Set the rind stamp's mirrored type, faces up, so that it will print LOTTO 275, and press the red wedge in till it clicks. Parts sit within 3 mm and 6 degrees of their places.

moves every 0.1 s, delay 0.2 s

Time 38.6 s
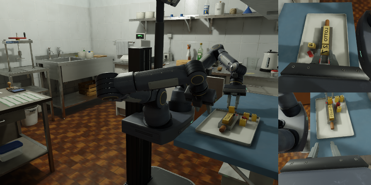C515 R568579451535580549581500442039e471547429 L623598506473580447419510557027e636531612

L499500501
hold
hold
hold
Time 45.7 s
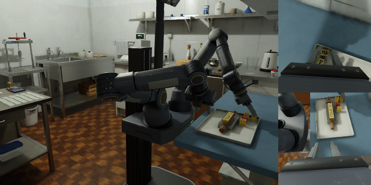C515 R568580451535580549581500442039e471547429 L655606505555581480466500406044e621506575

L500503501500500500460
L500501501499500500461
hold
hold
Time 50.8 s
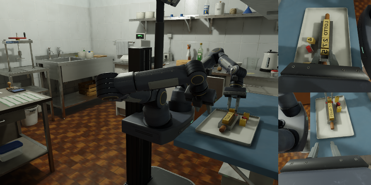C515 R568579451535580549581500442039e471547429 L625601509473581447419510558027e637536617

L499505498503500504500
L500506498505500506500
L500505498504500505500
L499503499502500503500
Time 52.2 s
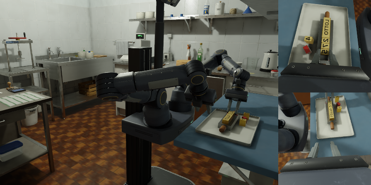C515 R568579451535580549581500442039e471547429 L625604508466581453418500558027e642539612

hold
hold
hold
hold
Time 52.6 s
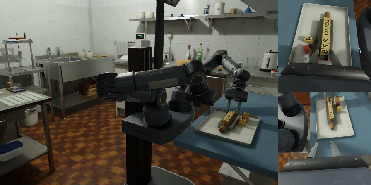C515 R568579451535580549581500442039e471547429 L625605508466581453418500558039e642539612

hold
R503500503500501500500 L500491500
R509501506500502500500 L500482501
R521502513500506500500 L501476506
R534503519500511500500 L504474512
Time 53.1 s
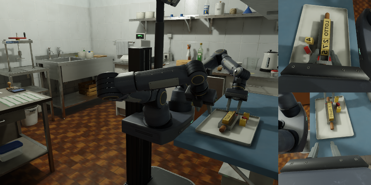C515 R570580452535580548581500441039e472546429 L625601508467581453418500558039e641538612

R541503523500513500500e528479494 L511478525
R544503525500514499500e534481492 L516482538e483511535
R545504528499515499500e538473497 L520484547e481517540
R545504528500516499500e541464506 L521484549e477513537
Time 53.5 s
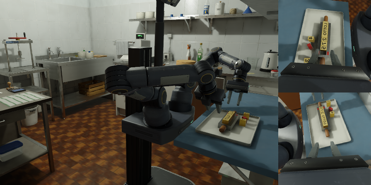C515 R589582463544580540567500425039e484538426 L631590521467581452418500558039e634537622

R544504527500516499500 L521484549e475508531
R544505527500517500500 L521483550e475508528
R543506527500517500500e551466519 L520484547e478507522
R542508527500517499500e555479514 L519486544e481506518
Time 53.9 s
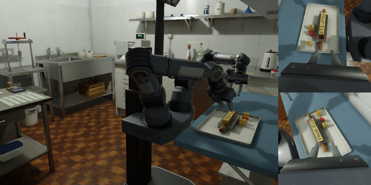C515 R606584474551580530550501413039e504521431 L639584539467581452418500558039e623542637

R539512527500517499500e556489510 L513490531e488504511
R537515527500517499500e558490515 L507494517e494502505
R535516527499516499500e558491522 L502497507
R533517527499516499500e558495525
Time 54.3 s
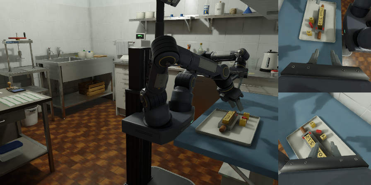C515 R626591487558580515524501403039e528515437 L645579553467581452418500558039e617544642

R528517524500515499500
R520515518500512499500
R511510511500507499500
R504505504500503500500
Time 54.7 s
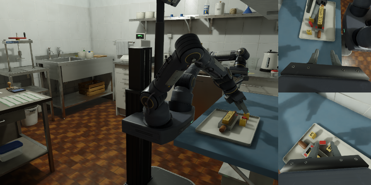C515 R636597496560580504506500400039e550514447 L645579554466581453418500558039e617543642

hold
R499500500
R499500500
hold
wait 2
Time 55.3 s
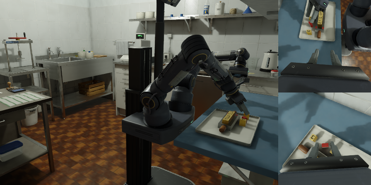C515 R638599497560580502504500400039e553515448 L645579554466581453418500558039e617543642

hold
R498499499
R497499499 L498499499
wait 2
R499499499
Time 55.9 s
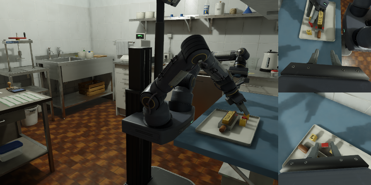C515 R637599497560580502504500400039e552515448 L645579553466581453418500558039e617543642

hold
R501500500
R505503500
R507509500500501499500
R506515501
R503516501
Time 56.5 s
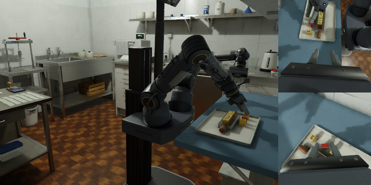C515 R639600497560580502503500400039e555516448 L645579553466581453418500558039e617543642

R501513500
R499507500500500500461
R498504500
hold
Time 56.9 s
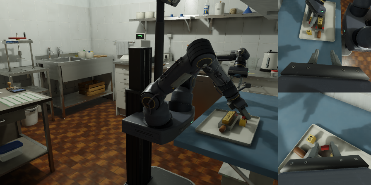C515 R641606497560580502503500400039e559519448 L645579553466581453418500558039e617543642

R499500499
hold
hold
R499492500
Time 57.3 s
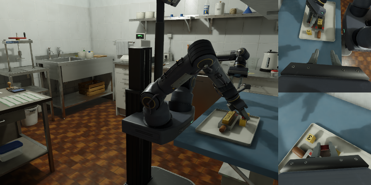C515 R641607497560580502503500400027e559519448 L645579553466581453418500558039e617543642

R498484501500498500500
R497472504499494500500
R495466507499490500500
R494474510498486499500
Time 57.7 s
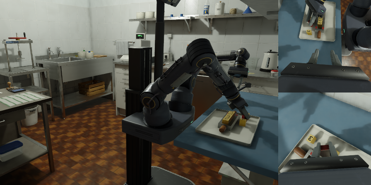C515 R640601498560580504507500400027e555516448 L645579553466581453418500558039e617543642

R493487512498482499500
R492495513498481499500
R491498513498481500500e499513485
R491499513498481500500
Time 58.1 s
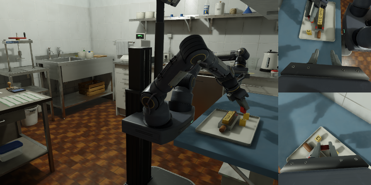C515 R638593502559580514528497404027e550516445 L645579553466581453418500558039e617543642

R492500513499481499500
R492500513499481498500
R491500513498480499500
R491501513498480499500
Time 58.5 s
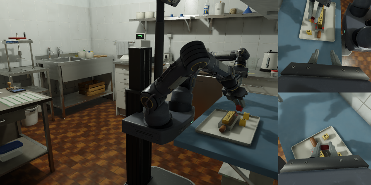C515 R634593509553580530556494418027e551523438 L645579553466581453418500558039e617544642

R491502512499482498500
R492505510499484498500
R493508509499487499500
R496510505499492500500
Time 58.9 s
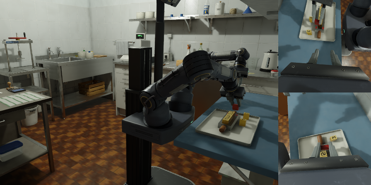C515 R631594513545579540575491434027e553531433 L645579553466581453418500558039e617544642

R497509502
R498507501500499500500
R499504500
hold
